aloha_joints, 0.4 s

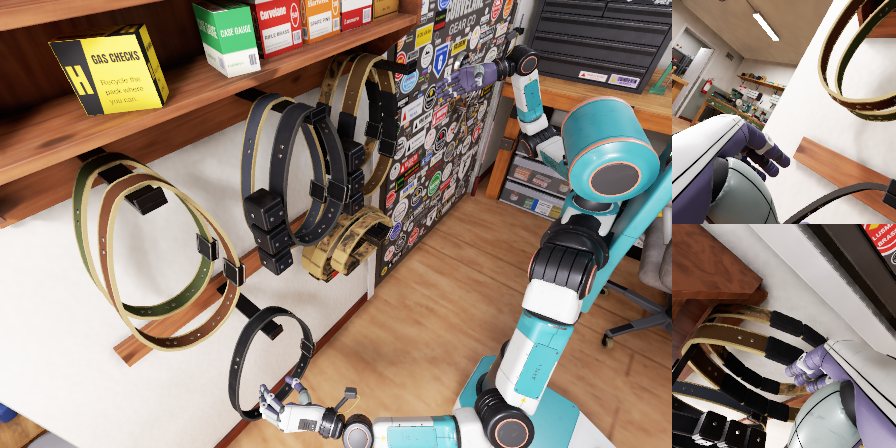R joints 75 47 -15 111 -87 76 -79, 494 -138 1312, -1 99 -12, 96 -3 -27, 93, tips 15 -10 122, 21 103 119, 4 105 123, -13 105 119, -28 101 98. L joints -8 36 38 74 -21 20 123, 450 682 847, 97 -17 -15, -22 -89 -41, 55, tips 15 -12 122, 21 -83 123, 4 -82 123, -12 -83 120, -28 -84 106. Torso joints 332. Camera 73 841 1702, 51 -54 -67, -75 -66 -4
[-0.138, 0.620, 0.669, 1.292, -0.369, 0.347, 2.151, 0.59, 0.015, -0.012, 0.122, 0.021, -0.083, 0.123, 0.004, -0.082, 0.123, -0.012, -0.083, 0.120, -0.028, -0.084, 0.106, 1.316, 0.818, -0.257, 1.930, -1.514, 1.327, -1.375, 1.00, 0.015, -0.010, 0.122, 0.021, 0.103, 0.119, 0.004, 0.105, 0.123, -0.013, 0.105, 0.119, -0.028, 0.101, 0.098, 0.332]

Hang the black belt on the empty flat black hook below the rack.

[-0.146, 0.618, 0.676, 1.295, -0.365, 0.355, 2.150, 0.60, 0.015, -0.012, 0.122, 0.021, -0.083, 0.123, 0.004, -0.082, 0.123, -0.012, -0.083, 0.120, -0.028, -0.084, 0.106, 1.317, 0.817, -0.257, 1.931, -1.515, 1.327, -1.374, 1.00, 0.015, -0.010, 0.122, 0.021, 0.103, 0.119, 0.004, 0.105, 0.123, -0.013, 0.105, 0.119, -0.028, 0.101, 0.098, 0.332]
